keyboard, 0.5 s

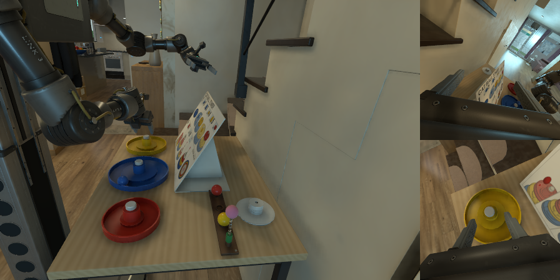R -273 361 897, 3 81 58, 100 0 -6, 62. L -21 97 1059, 44 23 -87, -84 -24 -49, 110. Camera 459, 3 40 92, 100 -6 0

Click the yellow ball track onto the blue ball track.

R> d1 f15 w12
